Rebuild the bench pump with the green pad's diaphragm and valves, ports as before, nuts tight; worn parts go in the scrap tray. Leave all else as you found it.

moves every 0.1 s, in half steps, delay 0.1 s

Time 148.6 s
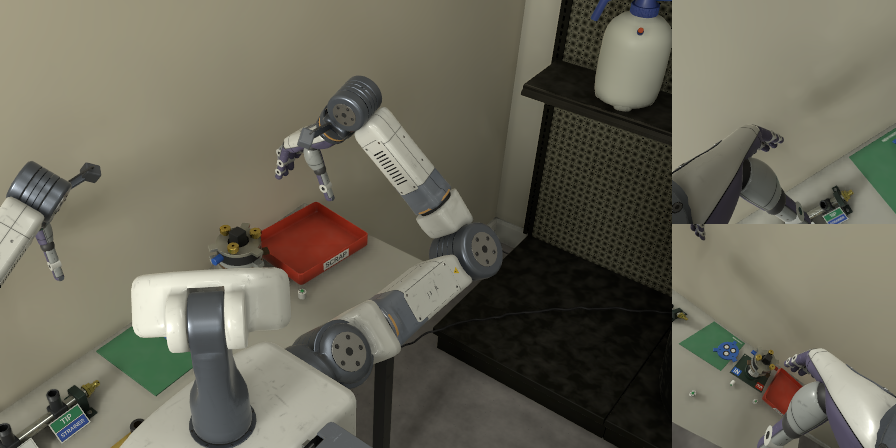C537 R485707553500600500423500564096t515488623i521606624m504606625r487607622l472604602e555718515 L373716511500600500577500436096t515512623i521394624m504394625r487393622l472396602e364697421

hold
R500496500 L500496500
R500484500e500484500 L500484500e500484500
R500468500e500466500 L500468500e500466500
R500454498e498456502 L500454500e500456500
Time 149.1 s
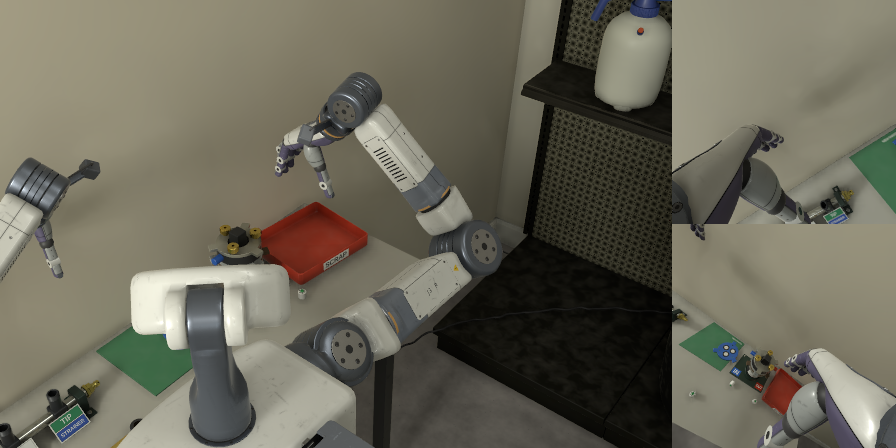C537 R485704553500600500423500564096t515488623i521606624m504606625r487607622l472604602e554717515 L373713511500600500577500436096t515512623i521394624m504394625r487393622l472396602e364695421

R500446498e496452504 L500446498e502452502
R500448500e498450502 L500448500e502452500
R500456502e500456500 L500456500e500456500
R500460502e500458500 L500460500e500458500
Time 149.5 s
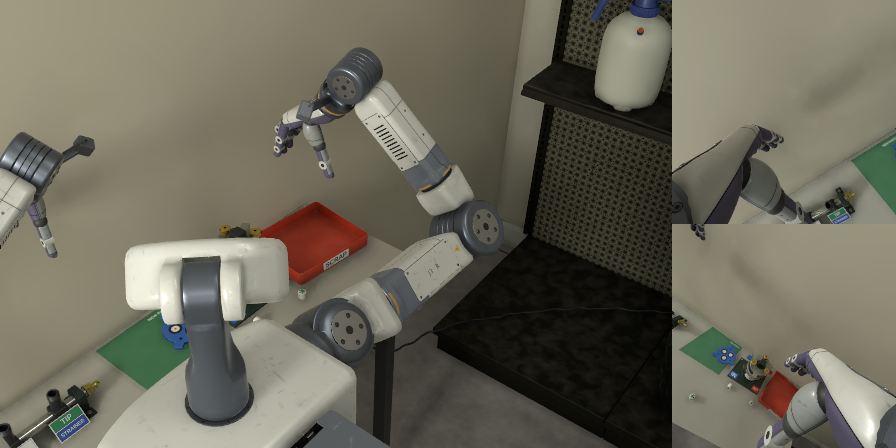C537 R485694553500600500423500564096t515488623i521606624m504606625r487607622l472604602e554707515 L373702511500600500577500436096t515512623i521394624m504394625r487393622l472396602e365685421

R500458500e500460500 L500458500e500458500
R500460498e500460500 L500458500e500458500
R500460500e500458500 L500458500e500458500
R500466500e504462496 L500466500e498464500
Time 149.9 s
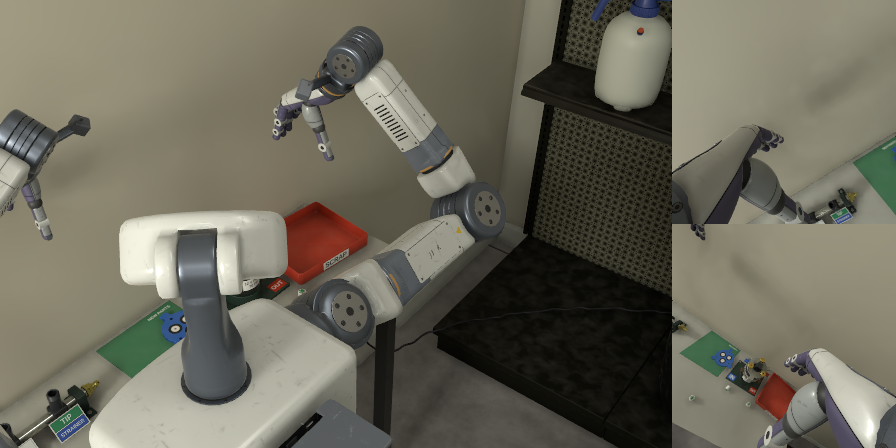C537 R485685553500600500423500564096t515488623i521606624m504606625r487607622l472604602e554698516 L373693511500600500577500436096t515512623i521394624m504394625r487393622l472396602e365676421

R500478500e506472494 L500480500e496474500
hold
hold
hold
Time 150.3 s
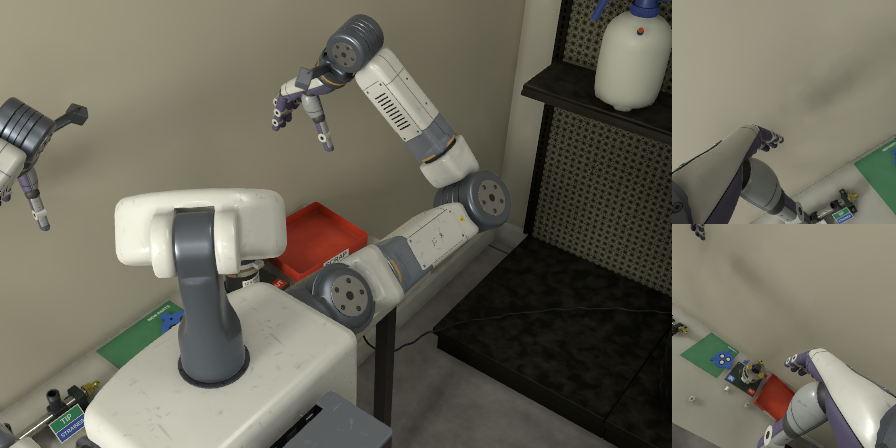C537 R485681553500600500423500564096t515488623i521606624m504606625r487607622l472604602e555692515 L373690510500600500577500436096t515512623i521394624m504394625r487393622l472396602e364670421

hold
hold
L493514483500502500500
L483530465500506500500
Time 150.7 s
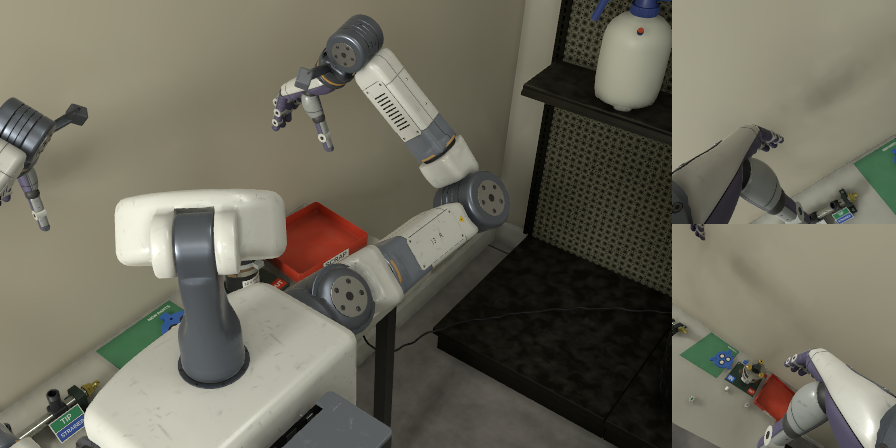C537 R485681553500600500423500564096t515488623i521606624m504606625r487607622l472604602e555692515 L373690510500600500577500436096t515512623i521394624m504394625r487393622l472396602e364671421

L468550443500508500500
L459560431500512500500
L458566424500512500500
L460566423500512498500e449544410
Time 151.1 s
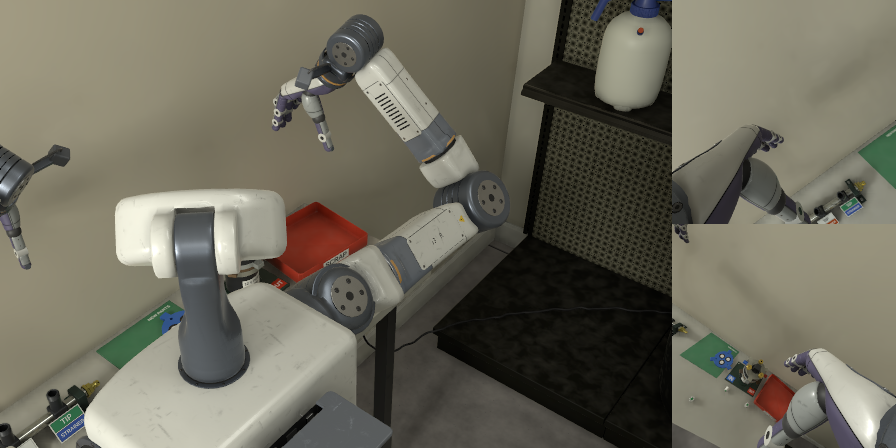C537 R485681553500600500423500564096t515488623i521606624m504606625r487607622l472604602e555692515 L366701498500600500572501431096t515512623i521394624m504394625r487393622l472396602e354679410

L462566423498512498500e455546406
L460566425498512500500e465546409
L460566425500512500500e472544401
L460570423500512500500
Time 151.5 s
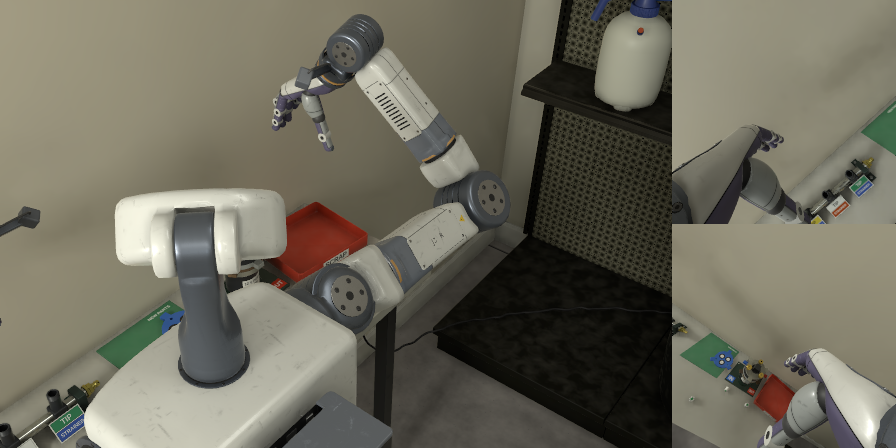C537 R485681553500600500423500564096t515488623i521606624m504606625r487607622l472604602e555692515 L357716481500600500566500425096t515512623i521394624m504394625r487393622l472396602e344689390

L460566425500512500500
L460568423498512500500
L460566425500512500500
L460566425500512500500
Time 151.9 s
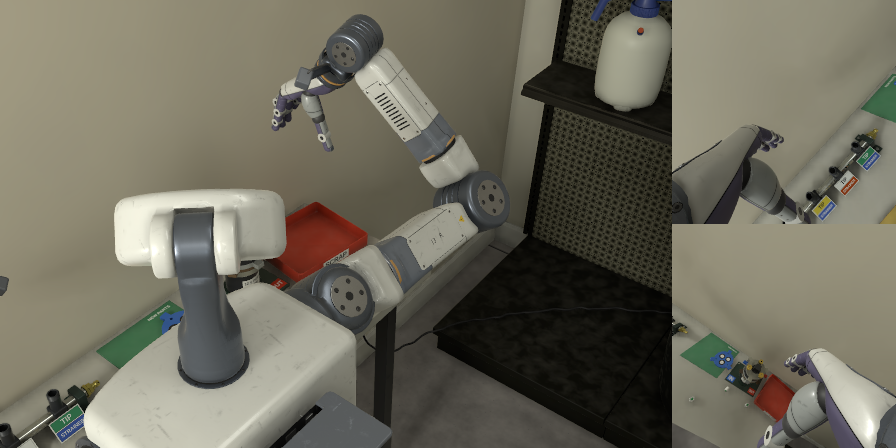C537 R485681553500600500423500564096t515488623i521606624m504606625r487607622l472604602e555692515 L349731464500600500558500419096t515512623i521394624m504394625r487393622l472396602e341698368

L460568425500512500500
R500500500 L460566425500512498500
L460566425500512500500
L462566425500512500500e525496416
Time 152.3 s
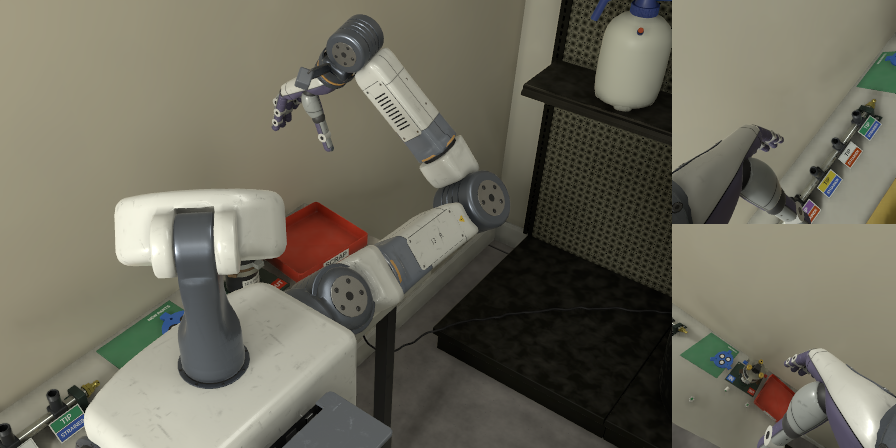C537 R485681553500600500423500564096t515488623i521606624m504606625r487607622l472604602e555692515 L340745448500600500551500414096t515512623i521394624m504394625r487393622l472396602e344704346

L465560431498510500500e524494430
L468548443500508500500
L479536460500506500500
L486526473500504500500
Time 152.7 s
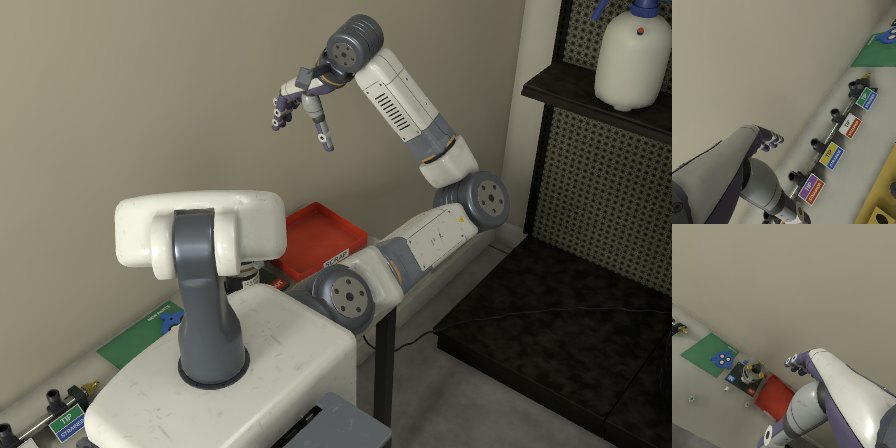C537 R485681553500600500423500564096t515488623i521606624m504606625r487607622l472604602e555692515 L333757434500600500544500410096t515512623i521394624m504394625r487393622l472396602e349704331

L493512487
hold
hold
hold
L500500500 B500496500
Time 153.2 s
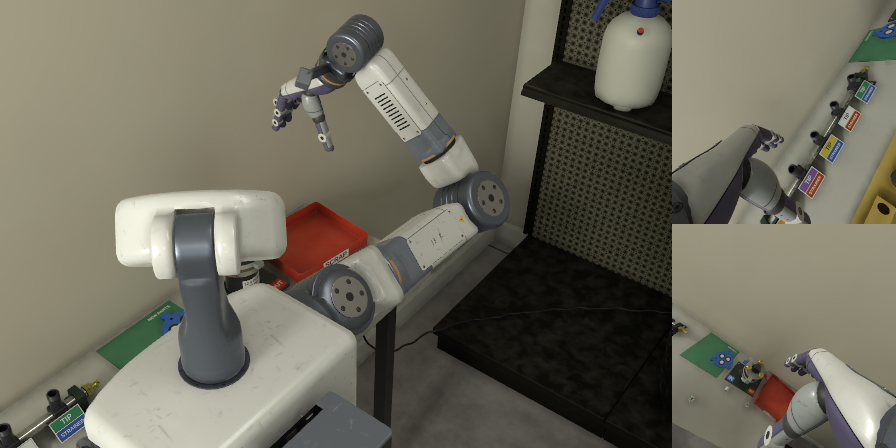C537 R485681553500600500423500564096t515488623i521606624m504606625r487607622l472604602e555692515 L332759432500600500543500410096t515512623i521394624m504394625r487393622l472396602e351704327

B500488500
B500478500
B500470499
B500461499
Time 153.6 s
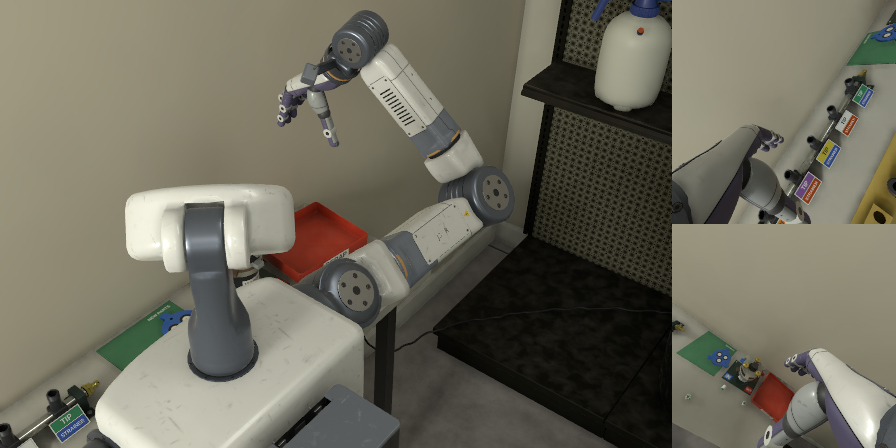C537 R488680557500600500423500564096t515488623i521606624m504606625r487607622l472604602e558692519 L335760436500600501543500410096t515512623i521394624m504394625r487393622l472396602e354704331

B500454499
B500449500
B500444500
B500439499
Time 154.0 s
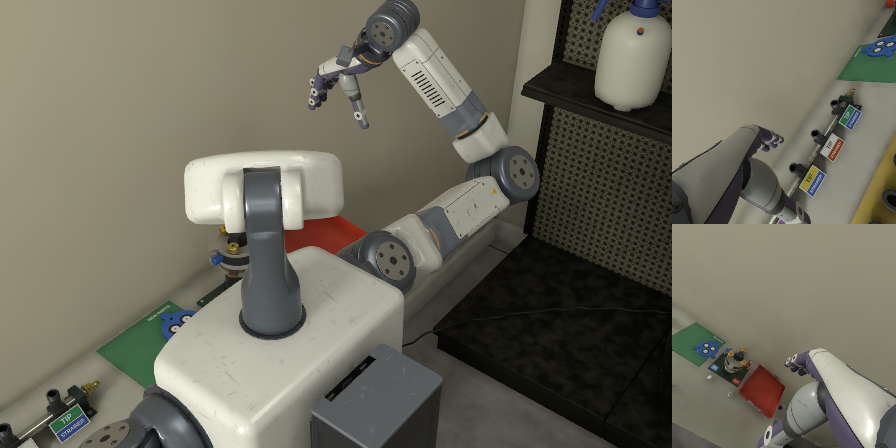C537 R503681574500600500423500564096t515488623i521606624m504606625r487607622l472604602e570692533 L349759453500600500543500410096t515512623i521394624m504394625r487393622l472396602e366704346

B500434499
B501432499
B501432499
B500432499
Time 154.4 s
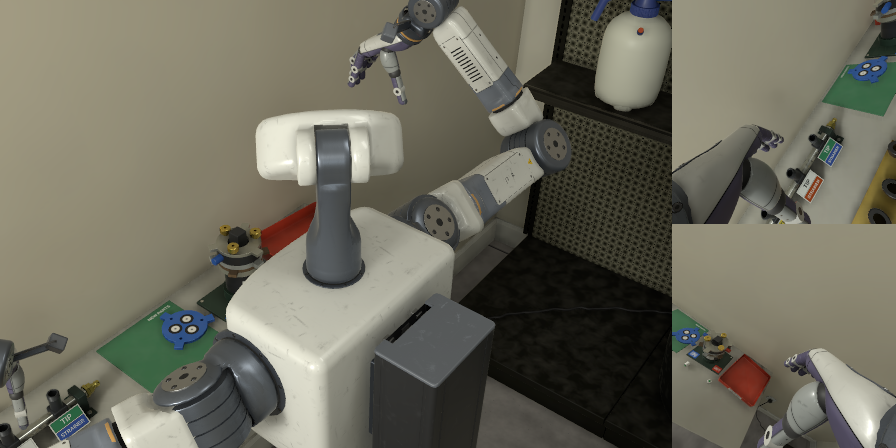C537 R522681597500600500423500564096t515488623i521606624m504606625r487607622l472604602e589692555 L368759476500600500543500410096t515512623i521394624m504394625r487393622l472396602e384704369

B500433499
B500435499
B500438499
B501442499
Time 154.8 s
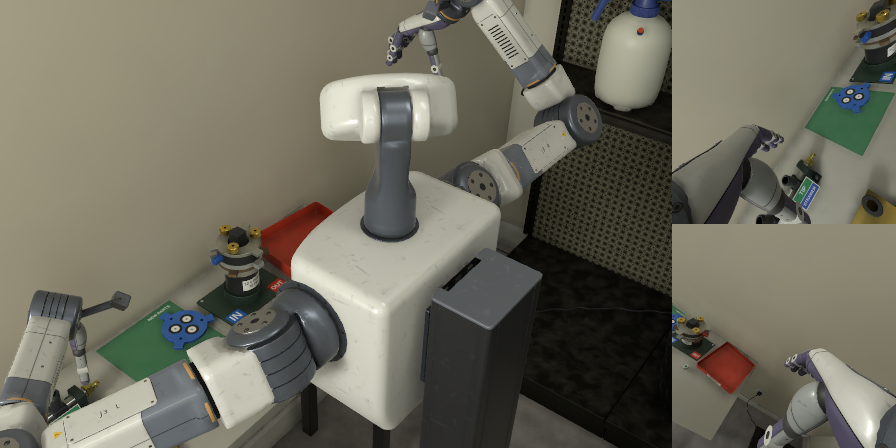C537 R541681619500600500424500564096t515488623i521606624m504606625r487607622l472604602e608692578 L387759499500600500542500409096t515512623i521394624m504394625r487393622l472396602e403704392

B501447500
B500453500
B500461499
B500468499
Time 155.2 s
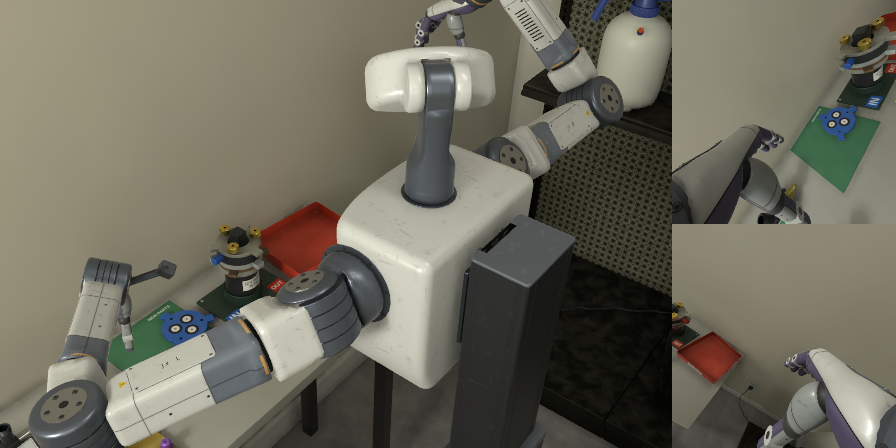C537 R556681637500600500424500565096t515488623i521606624m504606625r487607622l472604602e623692596 L401759517500600500542500409096t515512623i521394624m504394625r487393622l472396602e418704411

B500477500
B501485500
hold
hold
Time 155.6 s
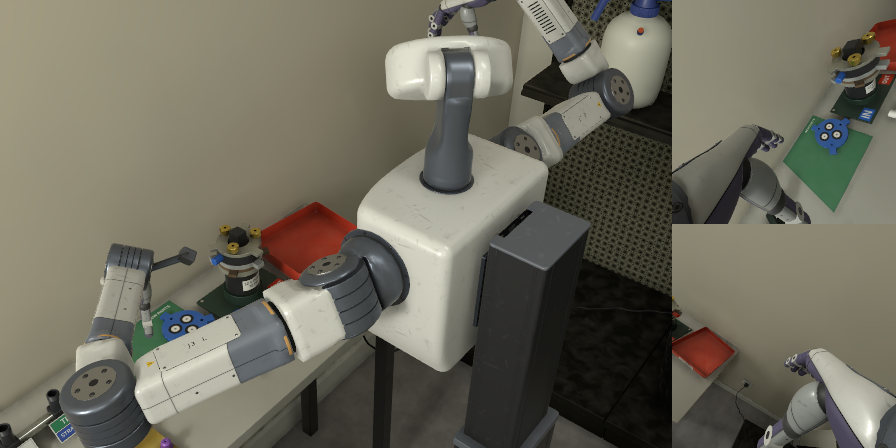C537 R562681644500600500424500565096t515488623i521606624m504606625r487607622l472604602e631692604 L407759525500600500542500409096t515512623i521394624m504394625r487393622l472396602e425704419

hold
hold
hold
hold
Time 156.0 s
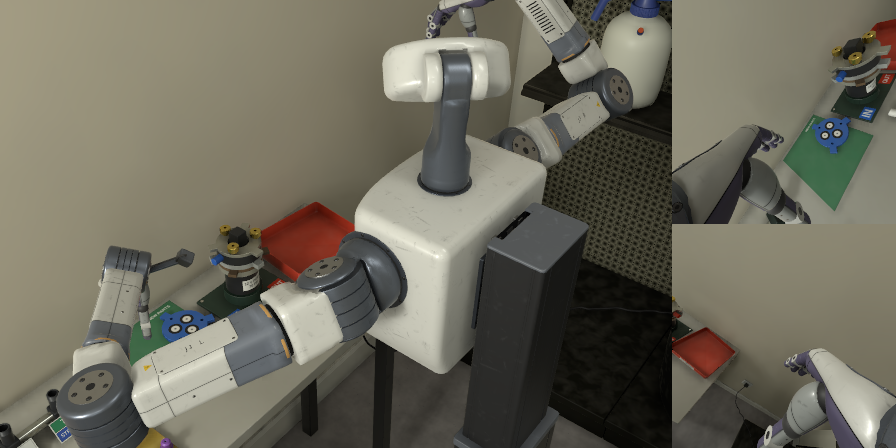C537 R561681643500600500424500565096t515488623i521606624m504606625r487607622l472604602e631692604 L407759523500600500542500409096t515512623i521394624m504394625r487393622l472396602e425704419

hold
hold
hold
E507501
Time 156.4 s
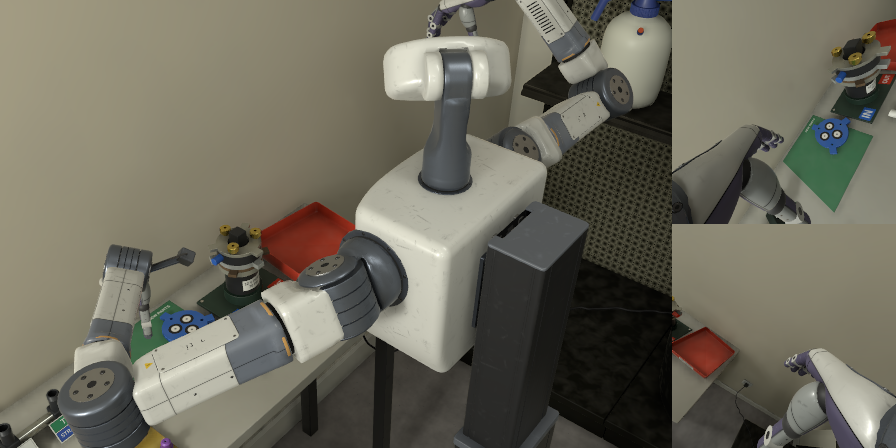C537 R561681644500600500424500565096t515488623i521606624m504606625r487607622l472604602e631692604 L407759524500600500542500409096t515512623i521394624m504394625r487393622l472396602e425704419

E528505
E561511
E594517
E617521
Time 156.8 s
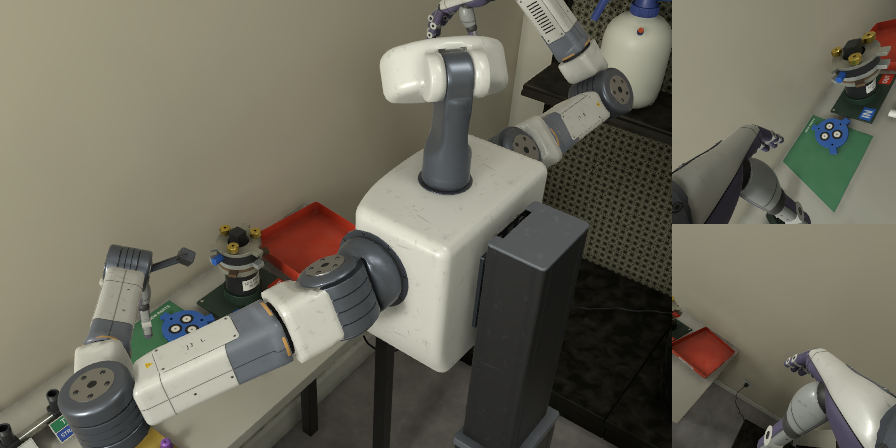C537 R562681644500600500424500565096t515488623i521606624m504606625r487607622l472604602e631692604 L407759524500600500542500409096t515512623i521394624m504394625r487393622l472396602e425704419

E625523
E615521
E589516
E553510
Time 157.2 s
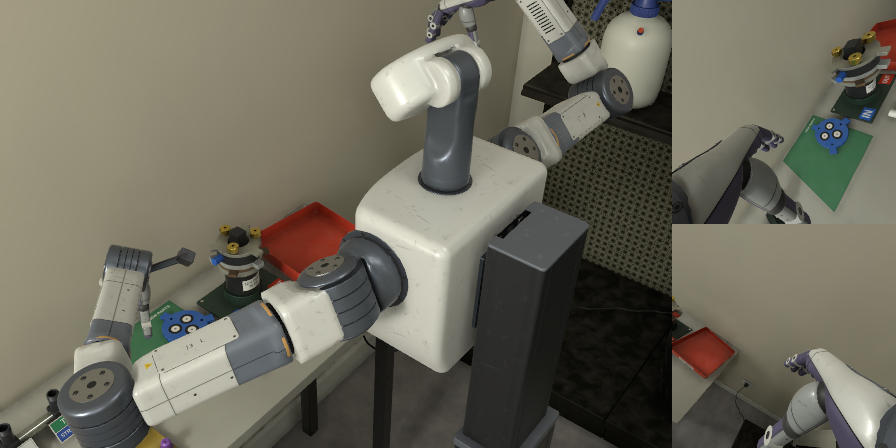C537 R561681644500600500424500565096t515488623i521606624m504606625r487607622l472604602e631692604 L407759524500600500542500409096t515512623i521394624m504394625r487393622l472396602e425704419

hold
hold
hold
hold
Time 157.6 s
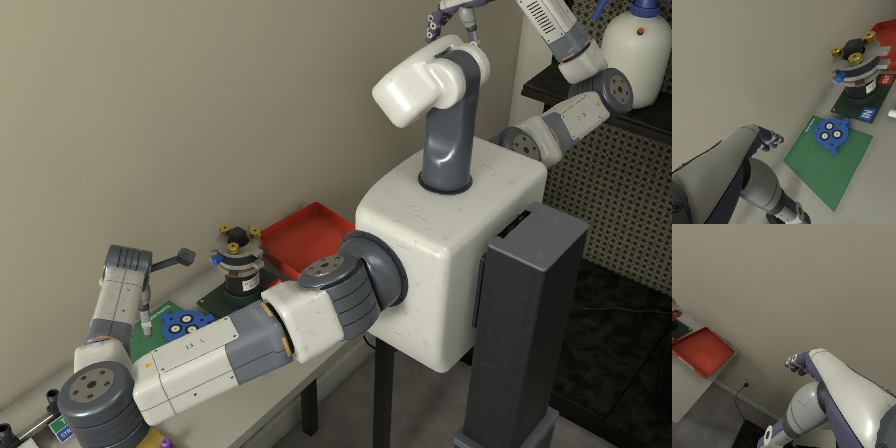C537 R561681644500600500424500565096t515488623i521606624m504606625r487607622l472604602e631692604 L407759524500600500542500409096t515512623i521394624m504394625r487393622l472396602e425704419

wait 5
Rm500499500
Ri498500500m500485500r500492501l500499501
Ri496500500m500453485r500462496l502480507
Ri495500500m501445465r502437471l505448498
Rm502459453r502447450l507438471
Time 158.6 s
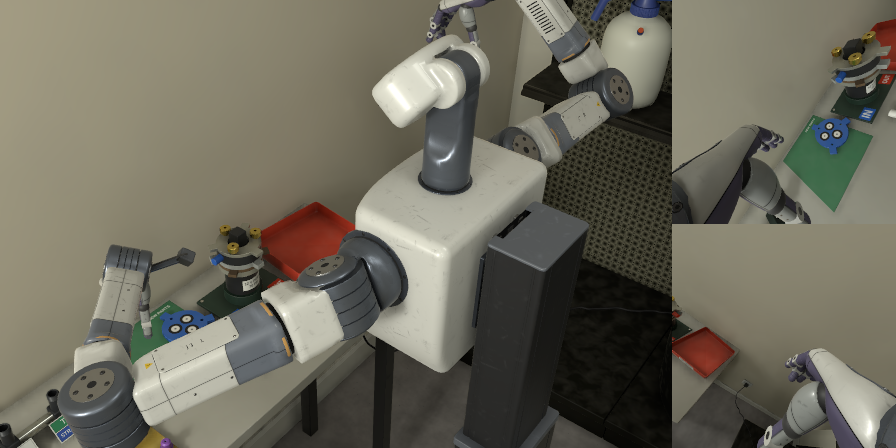C537 R561681644500600500424500565086t515488623i518605624m504572618r487580621l473591608e631692604 L407759524500600500542500409096t515512623i521394624m504394625r487393622l472396602e425704419

Ri498500500m502483465r502475452l505460452
Rr501496473l502487464
Rm501499495l500500483
hold
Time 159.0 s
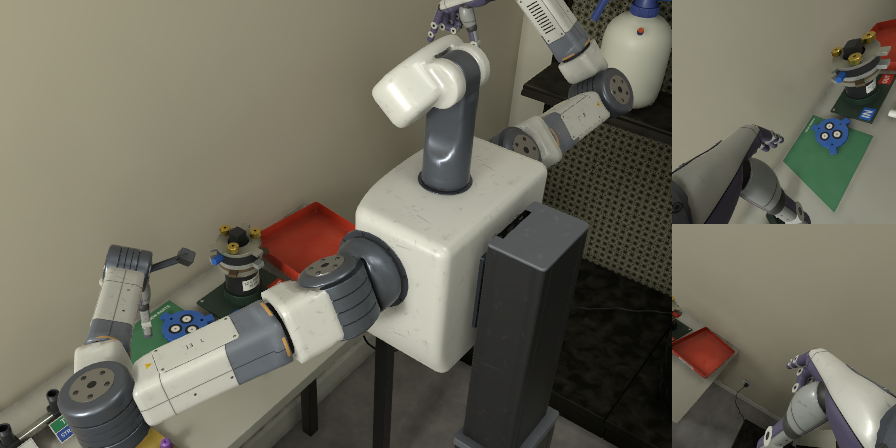C537 R561681644500600500424500565072t515488623i515605624m506544576r490540568l478538564e631692604 L407759524500600500542500409096t515512623i521394624m504394625r487393622l472396602e425704419

Rm500500499r500500499l500501497
R500502500
R501504502498502501500
R501508502496504501500
R504512502496506501500
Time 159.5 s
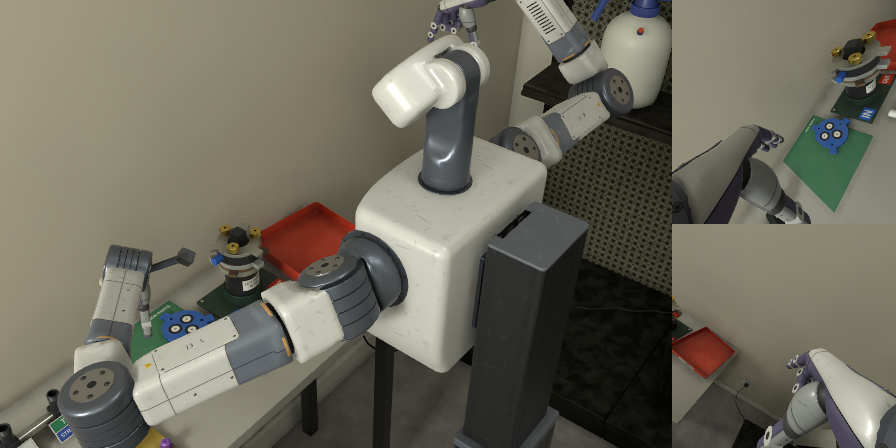C537 R561681644500600500424500565072t515488623i515606624m506544574r490540566l478539560e631692604 L407759524500600500542500409096t515512623i521394624m504394625r487393622l472396602e425704419

R504514502494508502500
R503518503493508504500e502516496
R503522503493510504500e499518498
R504524505491510505500e502520496
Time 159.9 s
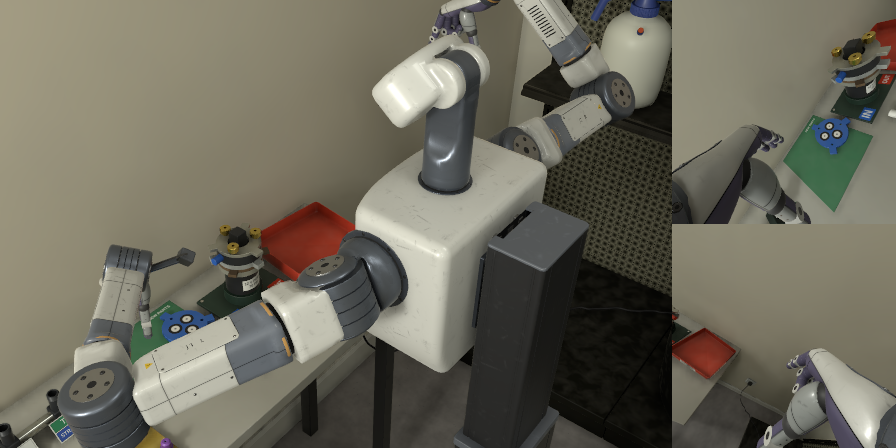C537 R562684644498600495428502569072t515488623i515606624m506544574r490540566l478539560e632694604 L407759524500600500542500409096t515512623i521394624m504394625r487393622l472396602e425703419

R503528503488512505500e503520495
R500532503487512506500e503524495
R497534503487512506500e497528497
R494538502485514507500e499530496
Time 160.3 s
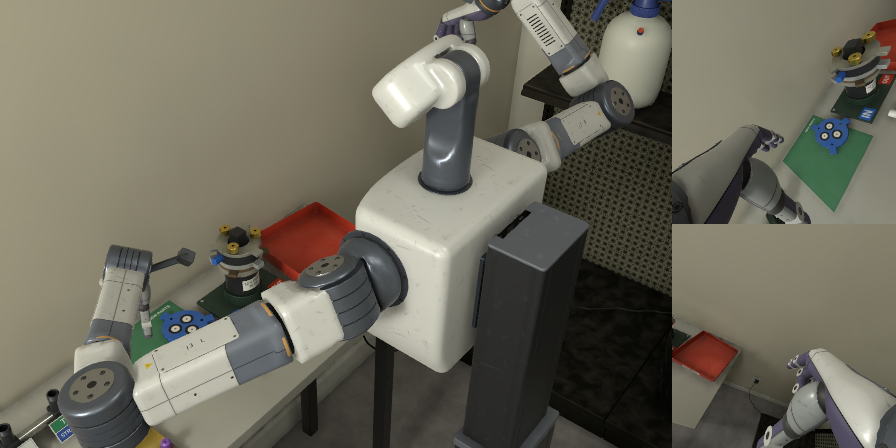C537 R562690644493599487434505575072t515488623i515606624m506544574r490540566l478539560e632699603 L407759524500600500542500409096t515512623i521394624m504394625r487393622l472396602e425704419

R488542502484514506500e499528496
R486548499482514507500e493536498
R479546497481514508500e487538500
R472550495481512508500e484544500
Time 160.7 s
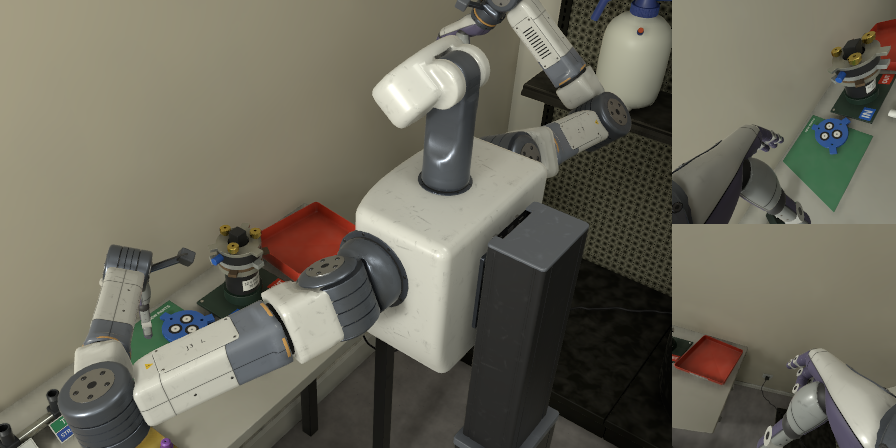C537 R560699644487596477441511580072t515488623i515606624m506544574r490540566l478539560e631706602 L407759524500600500542500409096t515512623i521394624m504394625r487393622l472396602e425704419

R465550493481512508500e481540503
R458550491478510508500e477542507
R450548487478508508500e471542509
R440548482478508508500e468540509
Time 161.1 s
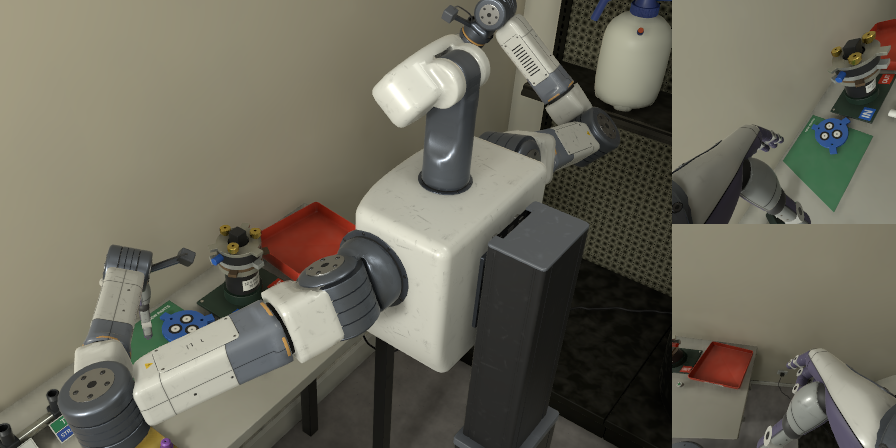C537 R552710642478591464447520582072t515488623i515606624m506544574r490540566l478539560e627715603 L407759524500600500542500409096t515512623i521394624m504394625r487393622l472396602e425704419

R432546476480506507500e459542511
R426540471480504507500e452542514
R419534466478502505500e447538518
R412530462480500504500e443532519
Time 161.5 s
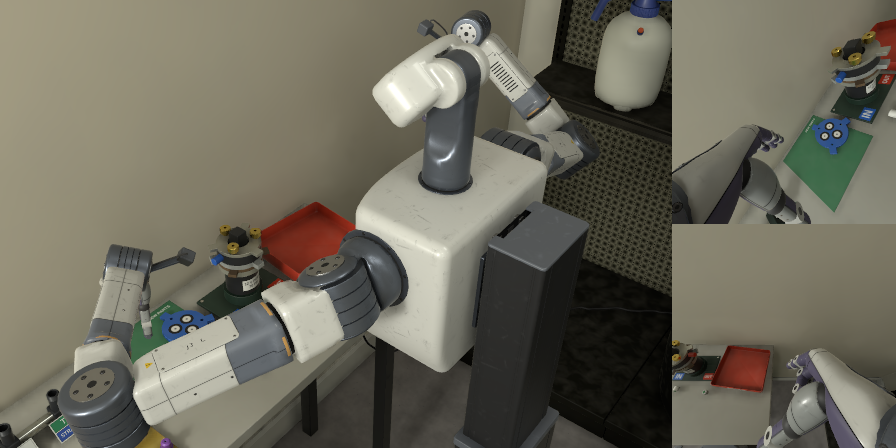C537 R538719637472582451450531581072t515488623i515606624m506544574r490540566l478539560e619723605 L407759524500600500542500409096t515512623i521394624m504394625r487393622l472396602e425703419

R406524454483498504500e436530520
R402518447484496503500e433522523
R400514441487494500500e429516524
R402506437489494499500e426508524
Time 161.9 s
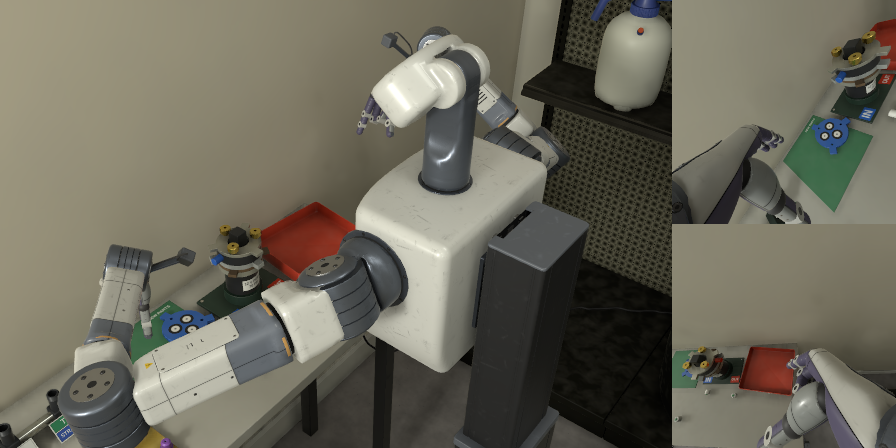C537 R518724626471574439448541575072t515488623i515606624m506544574r490540566l478539560e605729610 L407759524500600500542500409096t515512623i521394624m504394625r487393622l472396602e425704419

R402502428490492498500e421502525
R407498424493492495500e421494525
R413494419496492495500e421486525
R419492417500490494500e423478523
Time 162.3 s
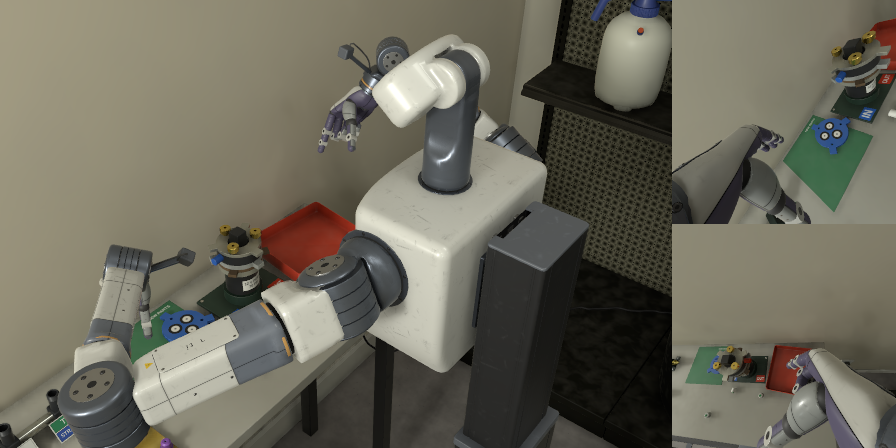C537 R497725611476570433445547569072t515488623i515606624m506544574r490540566l478539560e588730615 L407759524500600500542500409096t515512623i521394624m504394625r487393622l472396602e425704419

R426492416505490493500e422470522
R434492417506492492500e423462518
R441494419509492492500e426456515
R451496424512492492500e431450514
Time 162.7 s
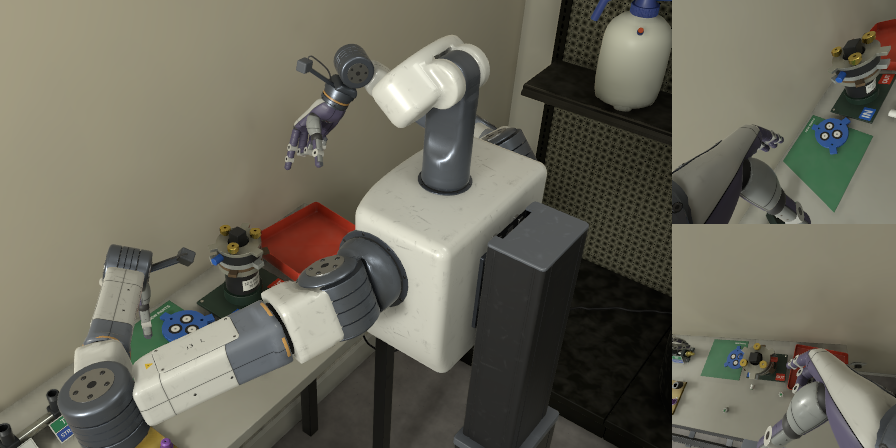C537 R481723593485573433443548566072t515488623i515606624m506544574r490540566l478539560e571723620 L407759524500600500542500409096t515512623i521394624m504394625r487393622l472396602e425704419

R459500427515494490500e435446513
R467504433518496490500e436442507
R474506441519498492500e444438505
R480508449520498493500e449436501
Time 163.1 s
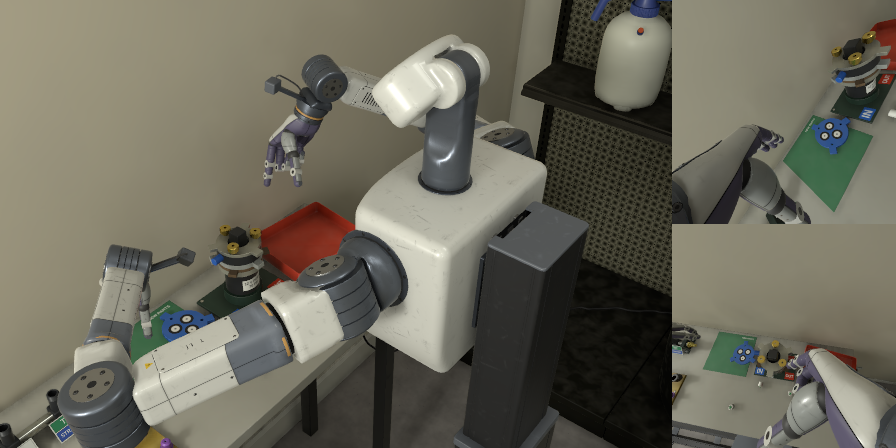C537 R472723578493581441443545569072t515488623i515606624m506544574r490540566l478539560e556712623 L407759524500600500542500409096t515512623i521394624m504394625r487393622l472396602e425704419

R484510459522500492500e453432500
R488514468523502493500e458434497
R493514477523502493500e464434494
R496514485523502493500e465436493
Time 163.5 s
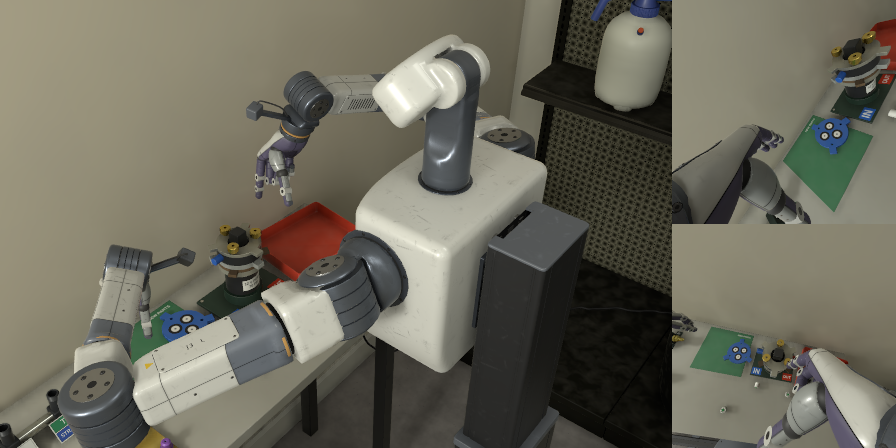C537 R468726569498590456445536575072t515488623i515606624m506544574r490540566l478539560e545697622 L407759524500600500542500409096t515512623i521394624m504394625r487393622l472396602e425703419

R498514494525504495500e470440489
R499512498523506496500e474442488
R501510504521506498500e477442485
R503510510521506498500e483444486
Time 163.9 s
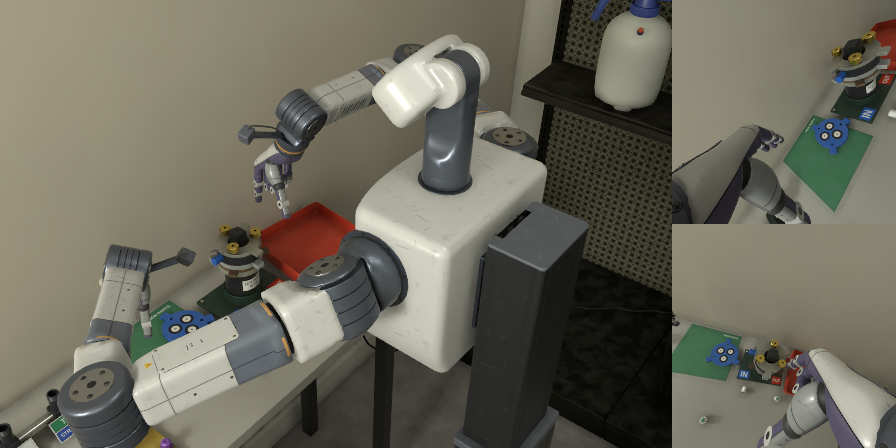C537 R468729567500596472449524582072t515488623i515606624m506544574r490540566l478539560e538684620 L407759524500600500542500409096t515512623i521394624m504394625r487393622l472396602e425703419

R503508513520506499500e484450485
R503506516518506500500e487458485
R503504516518506500500e492456488
R503504516516504500500e493460485
